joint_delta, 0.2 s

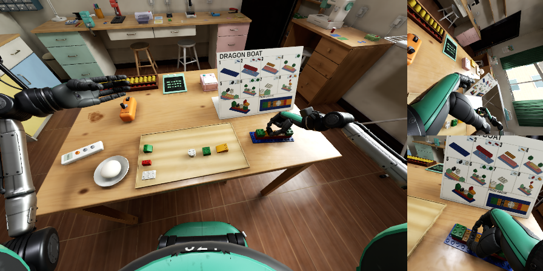R joints 11 58 -9 100 76 -49 14, 514 -313 51, -1 45 -89, 100 3 0, 14, tips 17 27 124, 16 66 125, 7 45 62, -11 42 56, -22 42 51. L joints 17 27 21 108 97 -76 60, 497 240 300, 0 -99 13, -93 5 37, 96, tips 15 12 123, 21 -106 124, 4 -106 125, -13 -107 122, -28 -104 102. Torso joints 229. Base. Head -2 44. Camera 141 -2 512, 61 -2 -79, -3 -100 0

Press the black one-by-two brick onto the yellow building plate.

R488496502498498515490486t504536484i505463483m500499501r500500500l500500500 L501500499500499500501500 B500500500
